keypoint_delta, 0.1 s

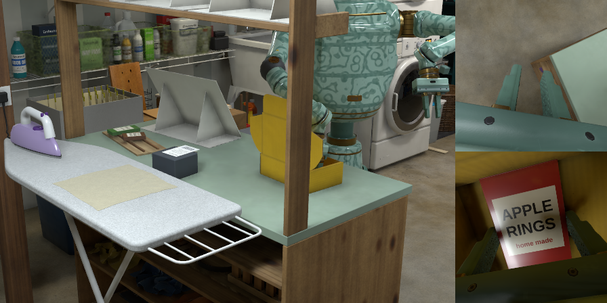R 264 772 2097, -18 98 -12, -61 -1 79, 83. L 687 569 2143, 3 89 -45, -100 -1 -8, 26. Base. Camera 1614, 0 31 95, 100 0 0

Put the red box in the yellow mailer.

R500502500507499490493499509 L500500500
